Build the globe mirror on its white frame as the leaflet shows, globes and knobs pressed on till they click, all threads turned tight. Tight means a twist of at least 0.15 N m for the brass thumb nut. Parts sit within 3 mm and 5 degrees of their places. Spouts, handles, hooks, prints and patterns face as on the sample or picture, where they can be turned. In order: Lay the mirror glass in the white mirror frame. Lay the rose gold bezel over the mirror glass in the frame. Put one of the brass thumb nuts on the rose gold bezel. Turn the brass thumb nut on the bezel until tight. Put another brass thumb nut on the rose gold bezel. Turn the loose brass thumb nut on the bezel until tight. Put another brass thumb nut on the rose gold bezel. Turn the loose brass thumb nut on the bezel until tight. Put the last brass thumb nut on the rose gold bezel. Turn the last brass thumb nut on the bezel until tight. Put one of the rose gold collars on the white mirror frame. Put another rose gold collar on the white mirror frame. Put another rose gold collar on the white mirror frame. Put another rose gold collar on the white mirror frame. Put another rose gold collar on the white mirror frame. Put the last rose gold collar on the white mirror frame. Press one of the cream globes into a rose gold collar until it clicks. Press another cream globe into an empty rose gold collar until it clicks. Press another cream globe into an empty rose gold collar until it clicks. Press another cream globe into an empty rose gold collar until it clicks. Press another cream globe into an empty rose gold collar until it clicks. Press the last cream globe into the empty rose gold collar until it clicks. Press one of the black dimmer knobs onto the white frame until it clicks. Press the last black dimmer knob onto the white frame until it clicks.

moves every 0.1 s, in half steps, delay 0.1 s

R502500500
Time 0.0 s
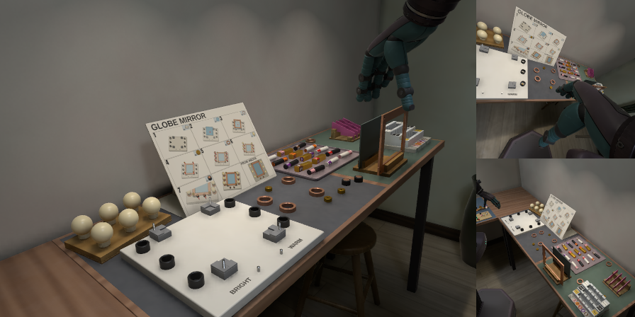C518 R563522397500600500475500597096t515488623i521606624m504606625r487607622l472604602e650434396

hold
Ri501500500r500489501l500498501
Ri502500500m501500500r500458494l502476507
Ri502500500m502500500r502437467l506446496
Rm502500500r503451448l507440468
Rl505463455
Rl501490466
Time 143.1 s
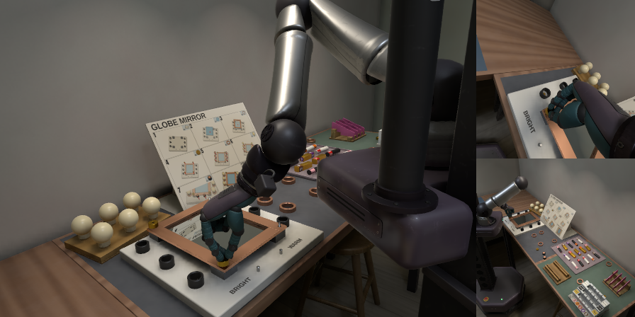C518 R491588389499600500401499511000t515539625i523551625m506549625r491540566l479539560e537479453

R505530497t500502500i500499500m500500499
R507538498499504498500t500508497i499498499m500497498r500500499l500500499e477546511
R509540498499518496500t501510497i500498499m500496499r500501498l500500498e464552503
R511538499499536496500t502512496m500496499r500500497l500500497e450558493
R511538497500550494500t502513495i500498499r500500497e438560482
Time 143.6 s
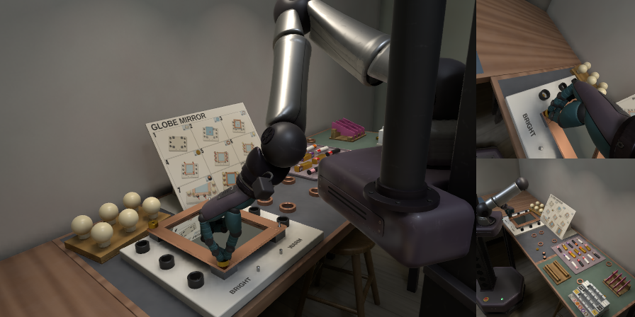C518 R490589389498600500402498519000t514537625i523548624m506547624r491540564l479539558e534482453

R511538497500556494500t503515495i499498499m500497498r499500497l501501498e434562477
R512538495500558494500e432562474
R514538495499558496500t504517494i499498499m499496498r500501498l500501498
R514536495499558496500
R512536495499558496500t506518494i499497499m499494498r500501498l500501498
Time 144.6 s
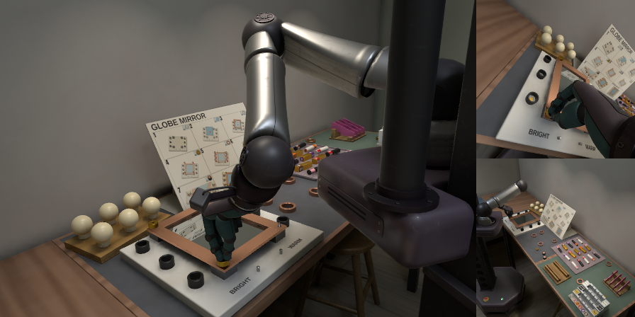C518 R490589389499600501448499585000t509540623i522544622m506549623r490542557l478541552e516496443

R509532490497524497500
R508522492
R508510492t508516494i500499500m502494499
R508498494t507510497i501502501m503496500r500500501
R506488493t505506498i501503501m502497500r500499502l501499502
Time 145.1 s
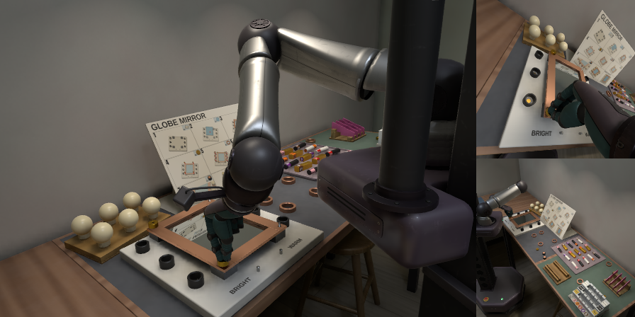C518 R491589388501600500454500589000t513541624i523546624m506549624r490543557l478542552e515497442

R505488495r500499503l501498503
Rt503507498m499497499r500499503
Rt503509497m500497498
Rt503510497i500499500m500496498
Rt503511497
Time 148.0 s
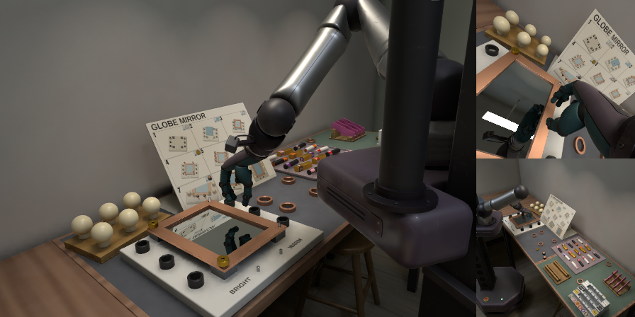C518 R502585447500600500426501567032t515523624i524570625m507570625r490540566l479539560e582478468

R585508611502476500500e634474468
R591510606500476502500e620472460
R596510599500476502500e605472455
R602512592500476502500e587472452
R608512586500476500500e572472452
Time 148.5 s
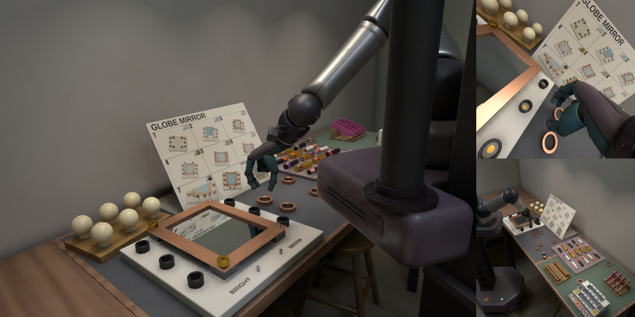C518 R520587469500600500416500554032t515523624i524570625m507570625r490540566l479539560e607472460

R614514579500478500500e559474455
R618514570500478500500
R623514558500476500500
R628516549500476500500
R633516538500476500500e548498467
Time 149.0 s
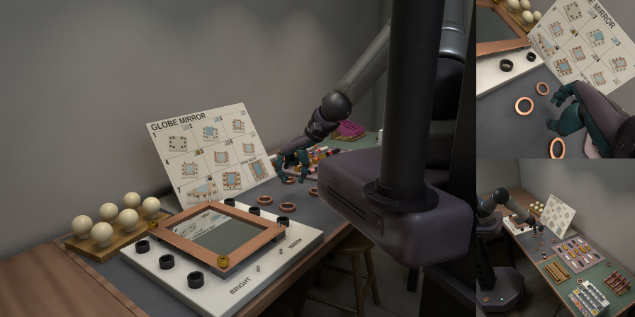C518 R542590482500600500408500540032t515523624i524570625m507570625r490540566l479539560e619468451

R634520532500476500500e546504473
R634524526500476500500
R620530523500480500500
R601538518500484500500
R571536512
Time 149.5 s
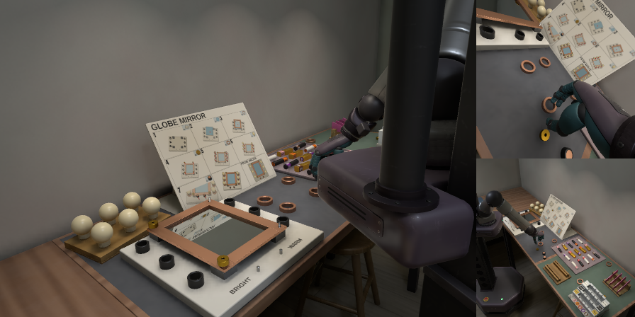C518 R569595489500600500403500525032t515523624i524570625m507570625r490540566l479539560e629471447

R540524506
hold
R504502499
hold
hold
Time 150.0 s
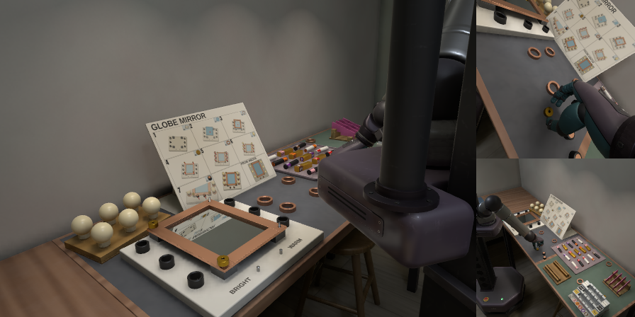C518 R576599490500600500402500522032t515523624i524570625m507570625r490540566l479539560e631474447

hold
hold
R497498497
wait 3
R497510497
R494524499
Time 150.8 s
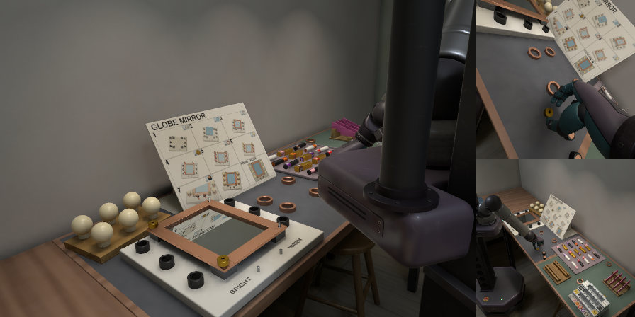C518 R575599490500600500402500522032t515523624i524570625m507570625r490540566l479539560e631474447

R494530499
R496528499
R499518498
hold
hold
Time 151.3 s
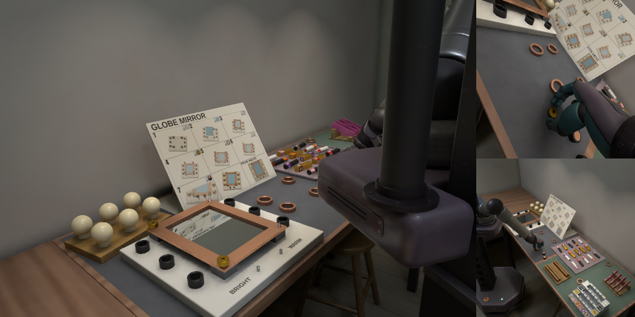C518 R575604490500600500402500522032t515523624i524570625m507570625r490540566l479539560e632479450

hold
hold
R502498499
R504498499
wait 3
R500498498t500504500i500495500m500495500
hold
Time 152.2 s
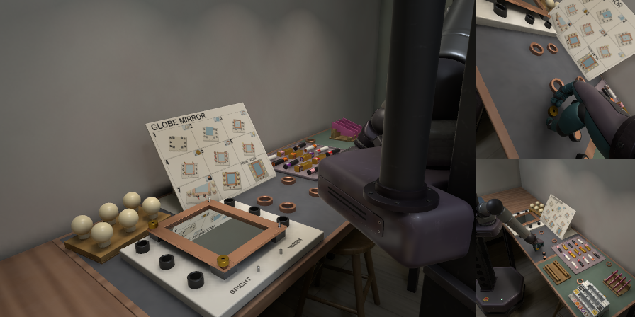C518 R575604490500600500402500522030t515524624i524569625m507569625r490540566l479539560e632479450

Rt500504500i500495500m500495500
Rt500503500i500495500m500495500
Rt500503500i500495500m500495500
Rt500503500i500495500m500495500
Rt500499500i500494500m499500500
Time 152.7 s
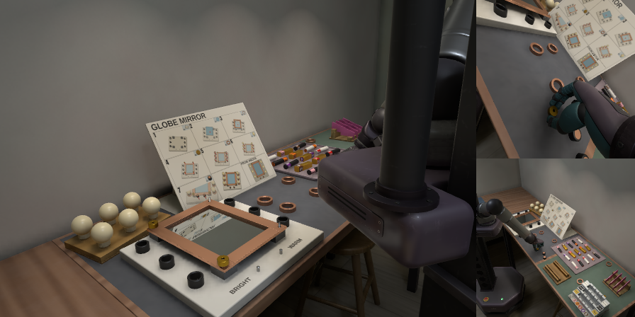C518 R575604490500600500402500522019t515528624i524562626m507562626r490540566l479539560e632479449

Rt500507499i499497499m500497499l500500499
Rt501515496i499495498m500494497r500500497l500500498
R497496497500498500500t502516495m500494497l501500497
R483478494500494500500t502514496i499494498r500500497
R462458488500486500500t501514496i498492497m499492497r500500497l501501497
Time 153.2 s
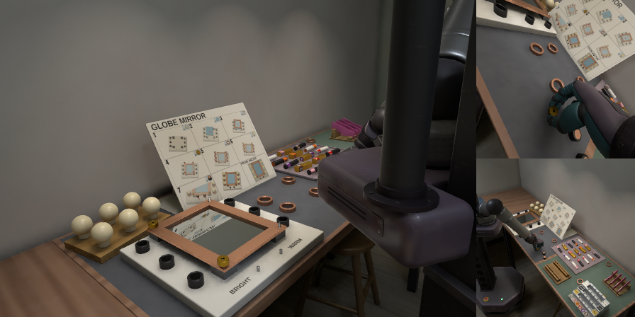C518 R575603490500600500402500521016t515530624i524561626m506562625r490540563l479539557e632478449

R429448478500474500500r500500497
R402448471500464500500r500500497l500500498
R381456463500456500500i499493498r500500497l500500498e414464528
R374462461500452500500
R368468458500452500500r500501498l500501498
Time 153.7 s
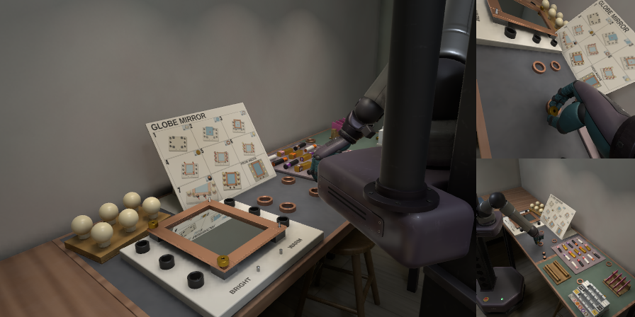C518 R555594485500600500400500496016t515530624i524560625m506561625r490540559l479540553e618470453

R368470460500452500500
R368472460500452500500
R368474460500450500500r499501499l500501499
R368474460500452500500
R368476458500452502500
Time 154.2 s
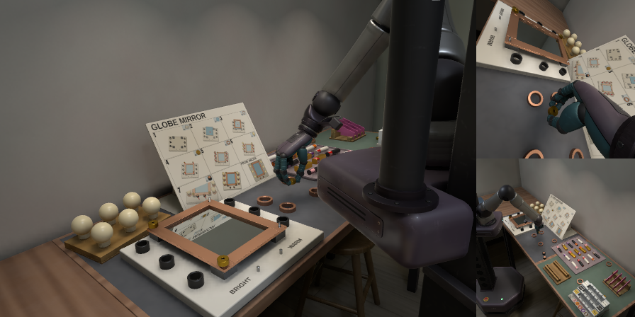C518 R528588477500600500408500462016t515530624i524560625m506561625r490541557l478541552e598468459

R368478458500452502500r500502499l500501499e392508520
R368480458500452502500e388514517
R368480460500452500500t501516495i499492497m500491496e385520514
R368482460500452500500t502517495i498491497
R368486460502452500500t502519494i498490497m500490496
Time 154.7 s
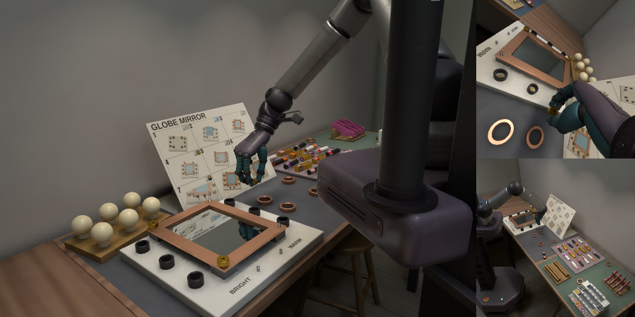C518 R503584469500600500424500435015t515530624i524560625m506561625r490543556l478542551e575471463

R372494459502454500500t502520494
R390508463500462500500
R414520472500472500500
R449520483500484502500
hold
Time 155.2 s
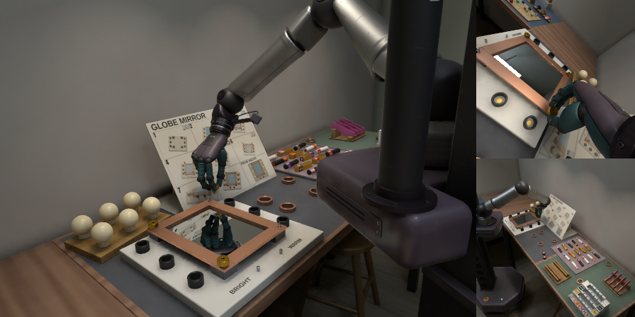C518 R479585462501600500445500417015t515530624i524560626m506561625r490543556l478542551e556480464

hold
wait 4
R504498499
hold
hold
hold
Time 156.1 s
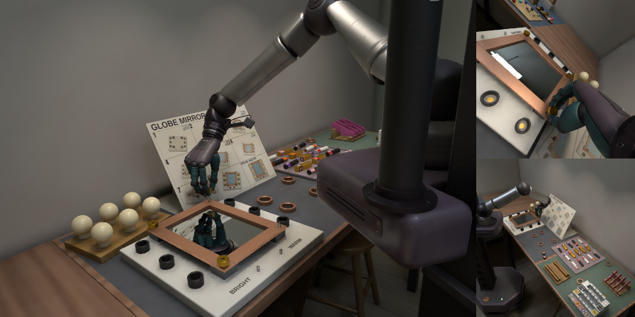C518 R478586462500600500446500416015t515530624i524560626m506561625r490543556l478542551e556481465

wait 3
R503506497
R505514495
R505518495
R503518497
R502516499
R502514499500504500500
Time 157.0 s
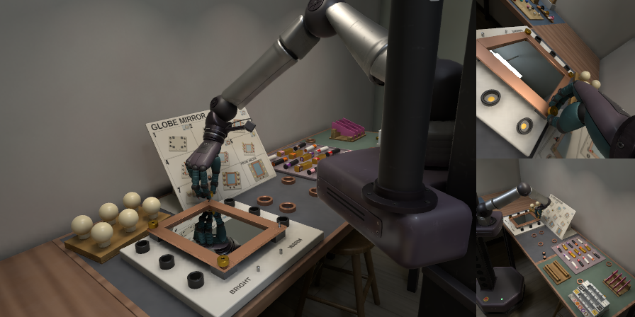C518 R478590462500600500446500416015t515530624i524560626m506561625r490543556l478542551e555483465

R502508500500534500500
R502502500500562500500
R502500500500560500500
hold
hold
